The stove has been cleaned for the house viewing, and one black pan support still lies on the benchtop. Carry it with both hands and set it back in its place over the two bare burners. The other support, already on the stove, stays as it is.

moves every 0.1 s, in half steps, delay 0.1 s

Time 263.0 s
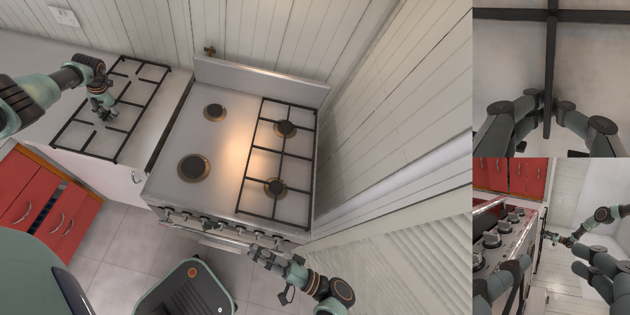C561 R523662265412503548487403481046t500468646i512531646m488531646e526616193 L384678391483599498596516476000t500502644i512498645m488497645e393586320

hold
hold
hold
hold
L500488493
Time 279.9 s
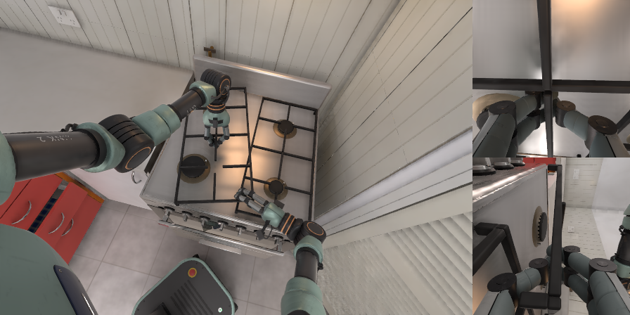C561 R514664306420515557481402500000t500500643i512503645m488502644e530601221 L493670358502596471600496494000t500502644i512499645m488499645e444601311

R503492492500500500500 L493492500500500503500
R503490492499500502500 L493492500499500504500
R503488492499502504500 L496490499498500506500
R503488492499502504500 L498488499498500506500
R500488493496502505500 L501488498496500505500
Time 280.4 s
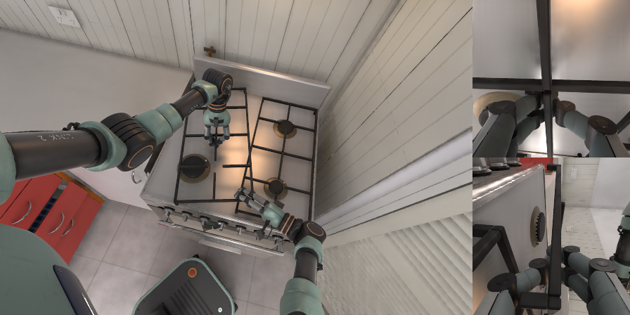C561 R513663306420514558484401501000t500500643i512503645m488502644e530602221 L493669358499595470600499494000t500502644i512499645m488499645e446600311

R500486493496500505500 L502488497498500503500
R498488493499500504500 L504488498498498503500
R498490496 L505488496499496502500
R498492496502498501500 L505490496
R498492496
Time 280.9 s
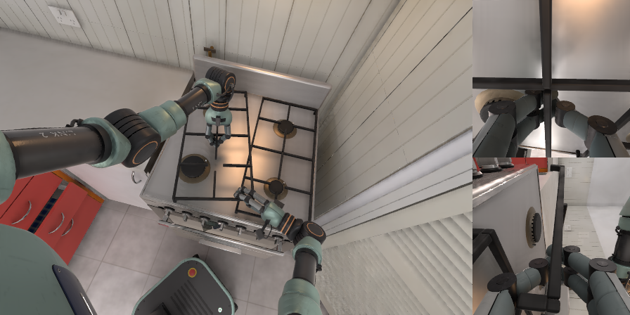C561 R513661306419511558488401502000t500501643i512503645m488502644e529602220 L494668358497595468600501495000t500501643i512499645m488498646e449599313

hold
hold
L501492496
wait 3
R499494494501500498500 L501490496502498501500
R500494493 L502488494503498500500
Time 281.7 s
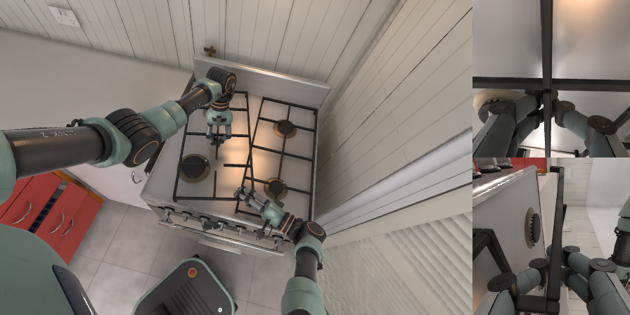C561 R513661306419511558488401502000t500500643i512503645m488502644e530601221 L494668358497595468600501495000t500501643i512499645m488498646e449598313

R501494488503500500500 L504488491503500500500
R504494485 L506488489
R505496484 L507488488
R507496485 L509490489
R504496488498500499500 L506492492499500502500
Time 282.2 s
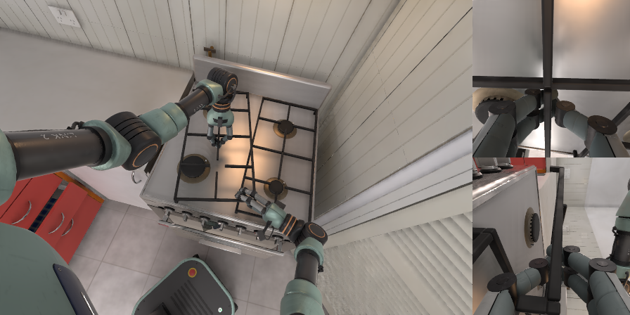C561 R514661305419510558488401501000t500501643i512503645m488502644e530602220 L496668357497595469600501495000t500501643i512499645m488498646e449600311

L502492494
R498494493498500499500
hold
hold
hold
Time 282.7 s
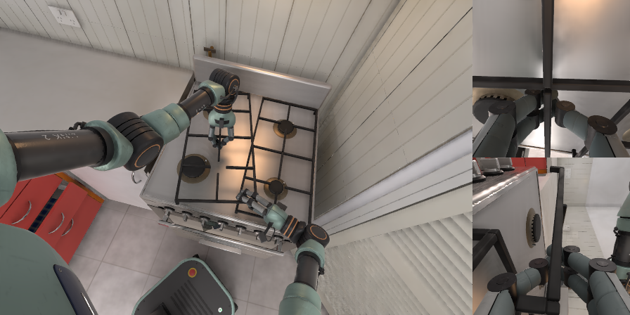C561 R515661304419511558488401502000t500501643i512503645m488502644e528604218 L496668356497595469600502495000t500501643i512499645m488498646e450599311

L500494497
hold
R500494493
hold
hold
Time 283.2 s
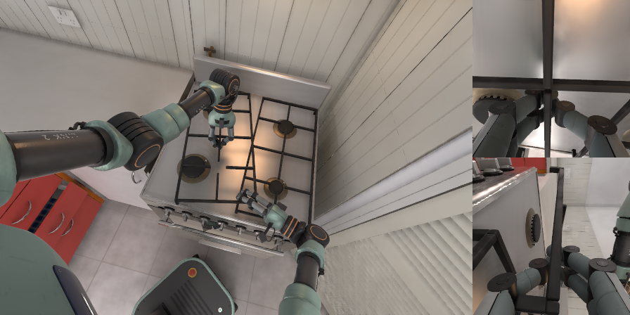C561 R515661304419511558488401502000t500500643i512503645m488502644e528604218 L497668356497595469600502495000t500501643i512499645m488498646e450599311

hold
R499492494t500518488i500487493m500488493
R499492494497498500500t500502496i500499498m500500498
R499490494495498504500t500483501i500514501m500514501
R499490494495498504500t500482501i500517501m500517502
R500490493495498504500t500476503i500517502m500518503
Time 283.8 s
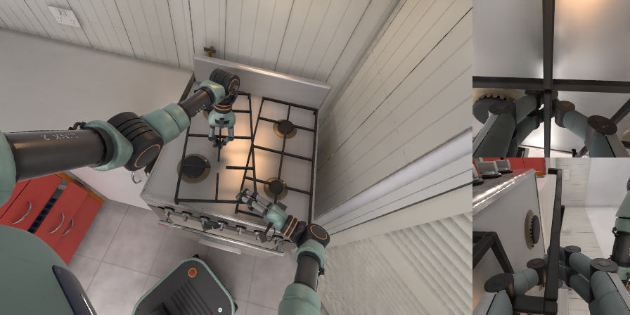C561 R514660304418510557490401504000t500497643i512505644m488504644e528604218 L497668356497595469600502495000t500501643i512499645m488498646e450599311

R500492490493496502500t500481502m500511502 L498490496498500499500
R501492486494496501500t500486501i500505501
R501494478496496499500t500497500
R506494472494496498500t500504500
R512494469494498498500t500506500
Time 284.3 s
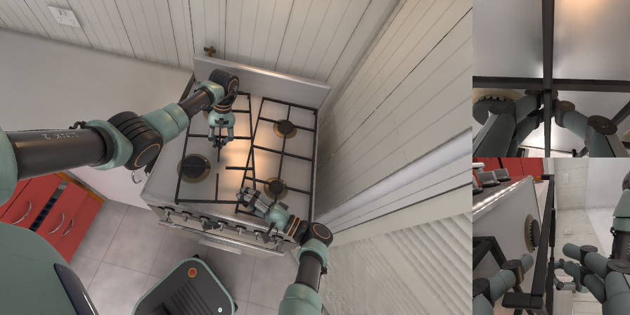C561 R515659302417512554492401508034t500471646i512521646m488522647e527605216 L496669356497595468600501495000t500501643i512499645m488498646e450599311

R514492465497498498500
R514488465497498498500 L496490499502502501500
R517484468500498497500t500501500 L488490503502504501500
R517484468 L478490506502508501500
R517484471501498498500 L471492508503510500500
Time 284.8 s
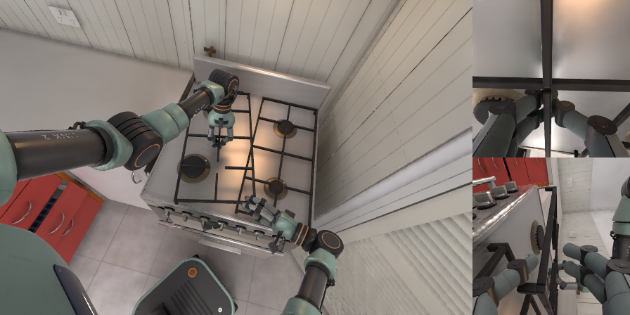C561 R519657295416516552489401512028t500477646i512521647m488522647e524610210 L495669356496595469600502493000t500501643i512499645m488498646e449599311

R514484475 L470496510503510500500
R513486480 L470496513503512500500
R509490482500500500500 L470494513503512500500
R506494489 L470494513503512500500
R502494494 L470498513503512500500
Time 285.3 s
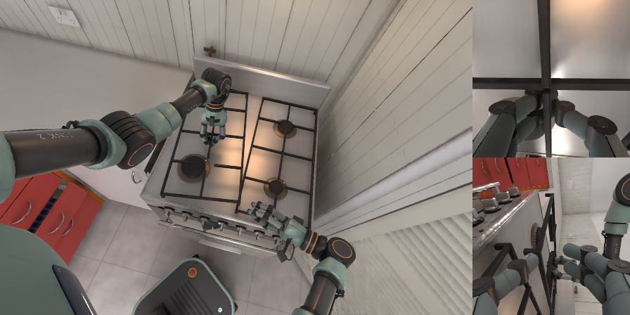C561 R523655290416517551488401512028t500477646i512521647m488522647e524612205 L488670360494596471599501483000t500501643i512499645m488498646e445600312

L473502512506512499500
L476506509506510499500
L481508505508508499500
L486508502508506499500
L491508498508502499500
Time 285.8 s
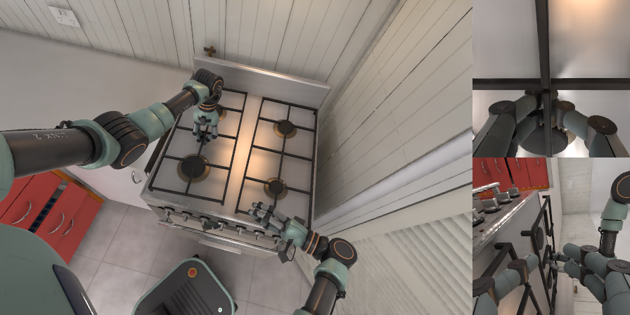C561 R523654289416517551488401512028t500477646i512521647m488522647e524612205 L481674363492597476596502474000t500501643i512499645m488498646e441601312

L496506499506500499500
L498502496504500498500
L501498496
hold
hold
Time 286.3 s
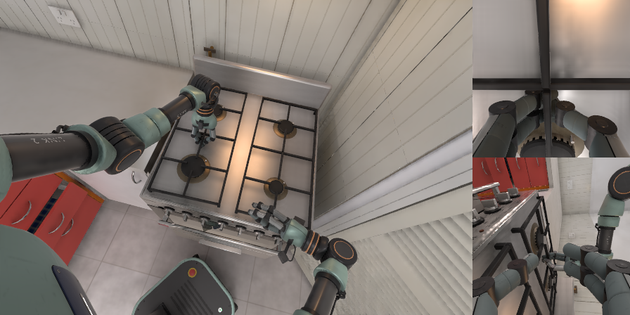C561 R523654289416516551488401512028t500477646i512521647m488522647e524612205 L480677364493598481596501473000t500501643i512499645m488498646e439603311

hold
hold
hold
R500500497
hold
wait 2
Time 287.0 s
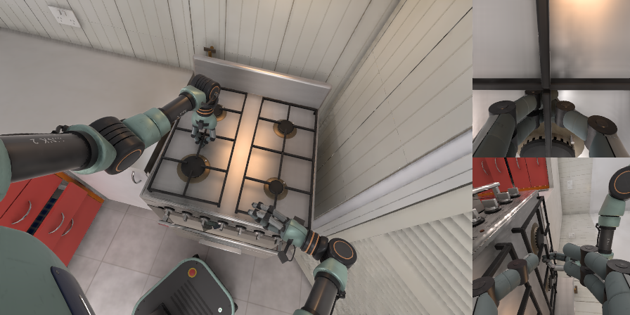C561 R523655289416516551488401512028t500477646i512521647m488522647e524611205 L480677364493598481596502473000t500501643i512499645m488498646e439603311

L499504494t500490495i500507497m500508496
Lt500503502i500497502m500498501
Lt500509502i500491502m500492501
Lt500516501i500484502m500486500
Lt500520500i500478501m500479500
L495502496t500521501i500475502m500482500
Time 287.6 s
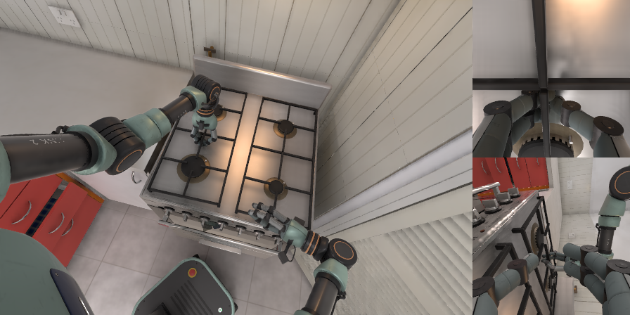C561 R523655289416516551488401512028t500477646i512521647m488522647e524611205 L481677364493598481596501473001t500510644i512494644m488489646e440602311

Lt500519500i500472501
Lt500515500i500476501
Lt500510500i500480501
Lt500502500i500490501m500501500
Lt500487498i500508501m500508498
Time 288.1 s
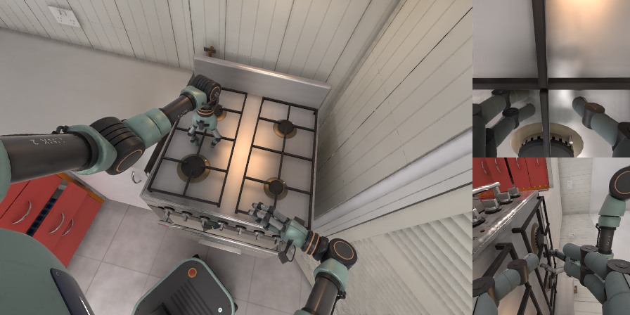C561 R523655289416516551488401512028t500477646i512521647m488522647e524611205 L481677363493598481596501473047t500534645i512466645m488474646e440603311

L495502496500500500500t500476494i500520498m500515495
Lt500470490i500526495m500520493
Lt500479492i500522495m500514495
Lt500514505i500494503m500487504
hold
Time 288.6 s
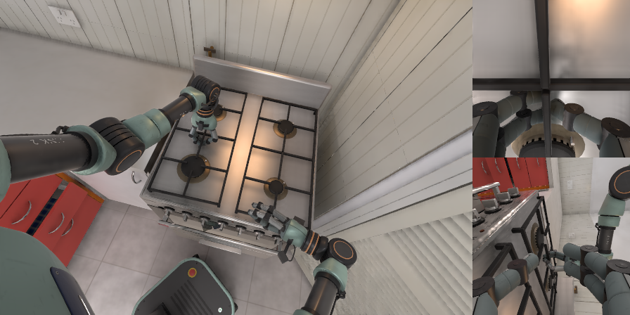C561 R523655289416516551488401512028t500477646i512521647m488522647e524611205 L480678363493598481596502473000t500504636i512489641m488493640e440603310

Lt500522508
L495498496t500509503i500487504
L495498496i500489503
L496496495t500501500i500490503
L495490494i500491502
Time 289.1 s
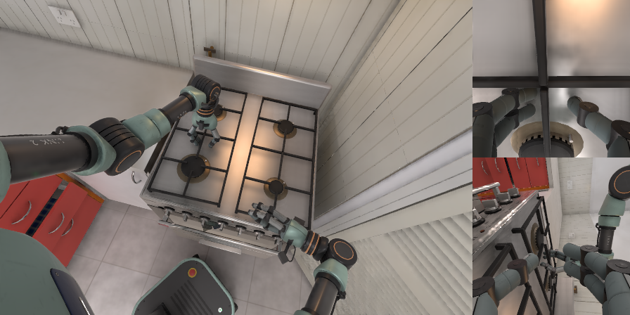C561 R523654289416516551488401512028t500477646i512521647m488522647e524611205 L480677363493598481596501472036t500527646i512475646m488474646e439603310

L494482491
L496466492i500499500
L499448494i500504499
L501436496i500505499
L502430497i500505499
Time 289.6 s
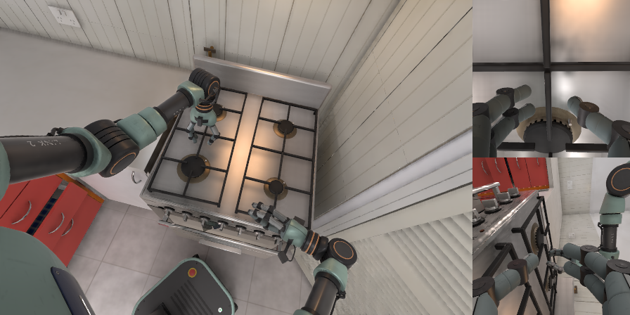C561 R523654289416516551488401512028t500477646i512521647m488522647e524611205 L480669362493598481596501473038t500527645i512470647m488474646e436604310

L502436497
L502450497
L501468496
hold
hold
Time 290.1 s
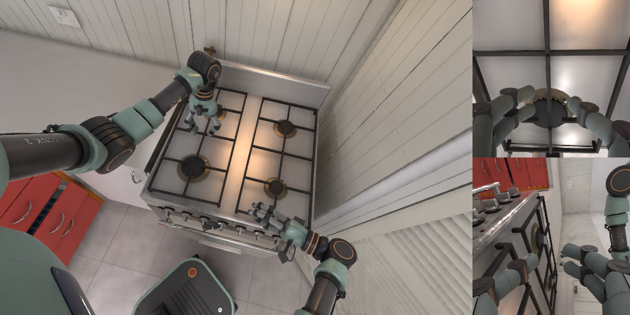C561 R523655289416516551488401512028t500477646i512521647m488522647e524611205 L481656362493598481596501473036t500527645i512474647m488474646e434603311

hold
hold
hold
hold
hold
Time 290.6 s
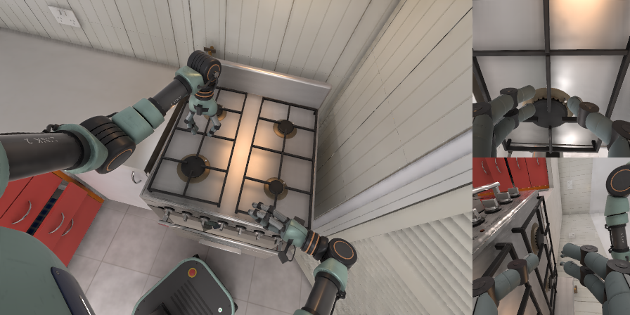C561 R523655289416516551488401512028t500477646i512521647m488522647e524611205 L480657362493598481596502473036t500527645i512474647m488474646e434603311

hold
hold
hold
hold
hold
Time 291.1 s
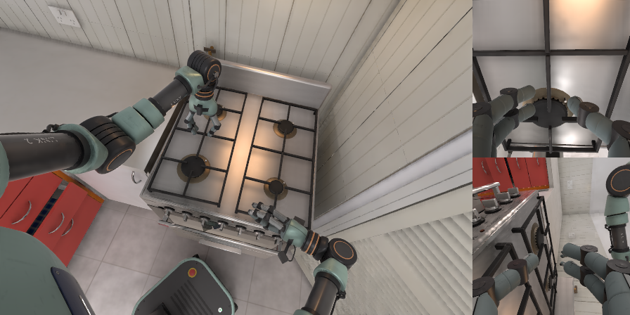C561 R523655289416516551488401512028t500477646i512521647m488522647e524611205 L480657362493598481596501473036t500527645i512474647m488474646e434603311

done
